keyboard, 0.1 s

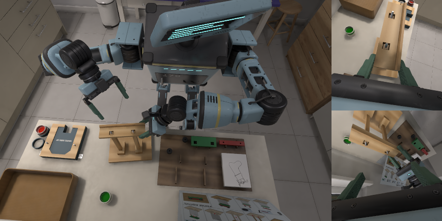R -185 586 366, 42 83 -37, 65 1 76, 110. L -89 722 332, -66 75 -5, -7 1 100, 52. Base. Camera 973, 1 86 51, 100 -1 0

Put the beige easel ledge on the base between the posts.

L> f16 x10
